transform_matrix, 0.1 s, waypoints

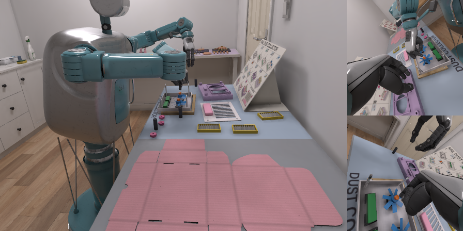R 392 189 76, 0 0 -100, 71 71 0, 0, tips 21 44 80, 18 47 124, 6 43 75. L 431 335 168, 0 0 -100, -34 94 0, 22, tips 15 -28 125, 24 -66 126, 7 -66 125. Base. Camera 513 -970 418, -13 91 -39, 99 11 -6
right matrix: -0.706 0.708 -0.003 0.392 0.708 0.706 -0.002 0.189 0.000 -0.004 -1.000 0.076; gripper: 0.000; thumb: 0.021 0.044 0.080; index: 0.018 0.047 0.124; middle: 0.006 0.043 0.075
left matrix: -0.941 -0.338 0.005 0.431 -0.338 0.941 -0.001 0.335 -0.004 -0.003 -1.000 0.168; gripper: 0.022; thumb: 0.015 -0.028 0.125; index: 0.024 -0.066 0.126; middle: 0.007 -0.066 0.125
base: 0.000 0.000 0.000

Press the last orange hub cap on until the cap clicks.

right matrix: -0.706 0.708 0.004 0.390 0.708 0.706 0.004 0.191 0.000 0.005 -1.000 0.056; index: 0.018 0.049 0.125
